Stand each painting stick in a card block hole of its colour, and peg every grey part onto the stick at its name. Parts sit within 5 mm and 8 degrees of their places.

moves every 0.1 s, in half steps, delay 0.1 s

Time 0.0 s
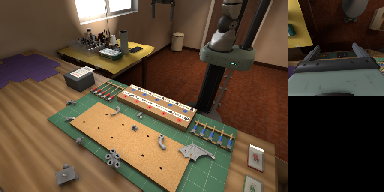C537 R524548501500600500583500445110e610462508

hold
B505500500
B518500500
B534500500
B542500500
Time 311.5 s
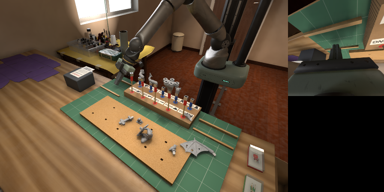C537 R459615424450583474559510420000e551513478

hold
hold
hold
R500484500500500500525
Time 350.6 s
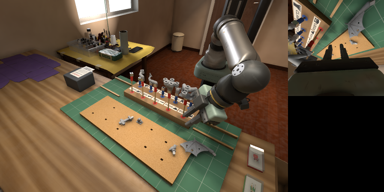C537 R535597340458588520510527404025e581540416

R487516481495472479500
R487516483493470479500
R487514483493470479500
R485514481491470482500
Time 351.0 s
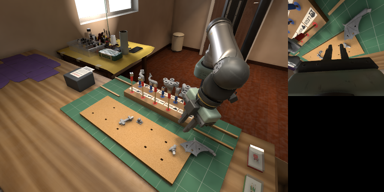C537 R532600336470595509535519408025e576542418

R486516479489470482500
R487514481489470482500
R487514481490470484500
R487516483490470486500
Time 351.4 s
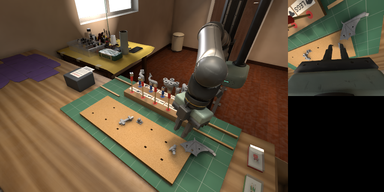C537 R529603332483599496557506418025e570547419

R490520484491476488500
R493522487492484492500
R496520493497490495500
R497514497
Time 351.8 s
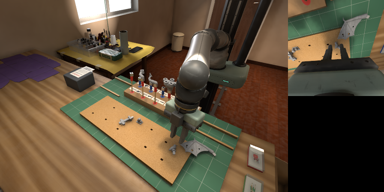C537 R526608328494599487571495430025e567553419

hold
hold
R500500500498500500500
hold
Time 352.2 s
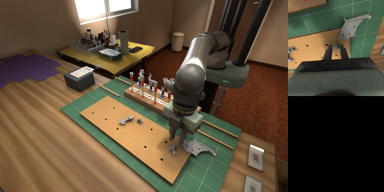C537 R526609328495599487572495431025e568556418

hold
R502506500
R500512498
R500520498500500498500
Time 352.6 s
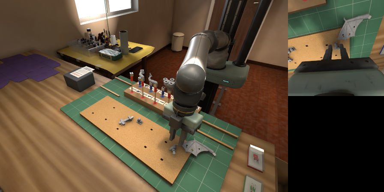C537 R526610328495599486572494431025e567555419

R501526496
R500520498
R500514498
hold
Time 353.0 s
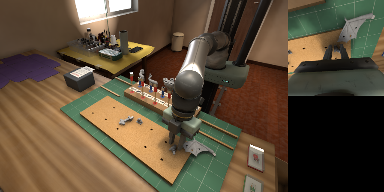C537 R526615327496599486572493431025e567557418

hold
hold
R500500500500500500497
hold
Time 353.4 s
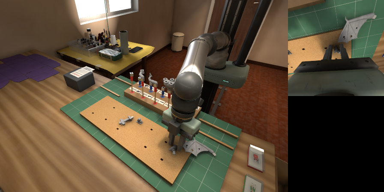C537 R526615327496599486572493431025e566558418

R500500500500500500497
hold
R500500500500500500497
hold
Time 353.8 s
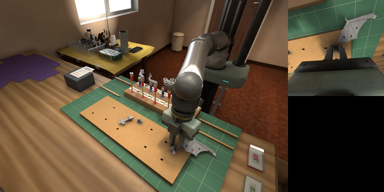C537 R526615327496599486572493431015e566558418

R500500500500500500497
hold
R500500500500500500497
hold
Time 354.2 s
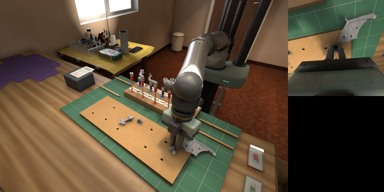C537 R526615327496599486572493431013e566558418

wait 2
R500494502
R500484502
R502466508498496500500e487468522
R505452511497492503500e478448535
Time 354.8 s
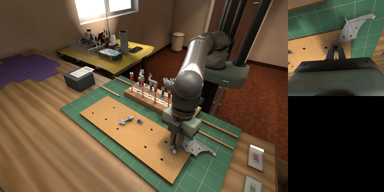C537 R526614328496599486572493431012e566557418

R503434522491486504500
R507430527487478505500
R503426536485472508500
R507428537485470508500
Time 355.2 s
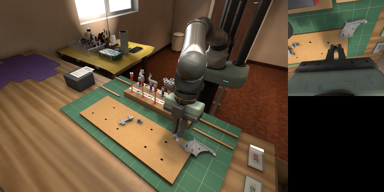C537 R527601332494598479580492440012e560541430

R507434537485468508500
R505442536484468510500
R504448534485470512500
R502450532485470514500
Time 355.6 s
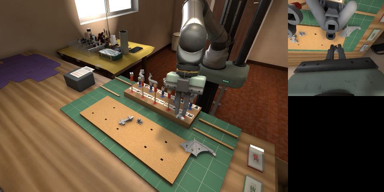C537 R528586340493594466592493462012e556524447

R502454531487470514500e490468566
R502458531487472514500
R503460530485472516500
R503462530486472518500
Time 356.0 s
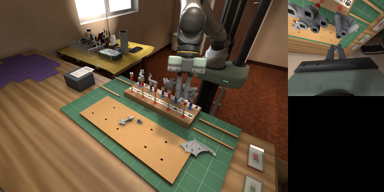C537 R529576347492589455599500483012e555516461

R502464531486472520500
R501466529486474520500
R501470529486474520500
R499472529489474521500
